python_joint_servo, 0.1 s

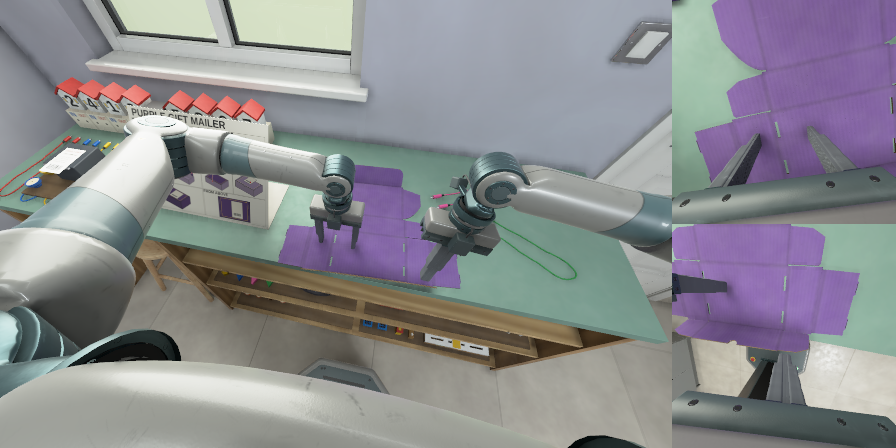R joints 71 43 -82 128 89 -88 85, 405 -139 912, -21 14 -97, -2 -99 -14, 0. L joints 75 28 -99 111 71 -80 84, 511 88 815, 1 0 -100, -2 -100 0, 84. Torso joints 736. Base. Head 11 54. Camera 126 14 1451, 57 12 -82, 20 -98 0
right.servo_j([1.234, 0.746, -1.428, 2.238, 1.549, -1.530, 1.475])
right.gripper.move(0.000)
left.servo_j([1.301, 0.497, -1.721, 1.937, 1.235, -1.399, 1.465])
left.gripper.move(0.084)
torso.move(0.736)
base.move(0.000, 0.000, 0.000)
head.move(0.200, 0.950)

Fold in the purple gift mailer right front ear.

right.servo_j([1.236, 0.745, -1.427, 2.236, 1.552, -1.531, 1.474])
left.servo_j([1.304, 0.496, -1.727, 1.876, 1.255, -1.376, 1.406])
torso.move(0.735)
base.move(-0.013, -0.003, 0.000)
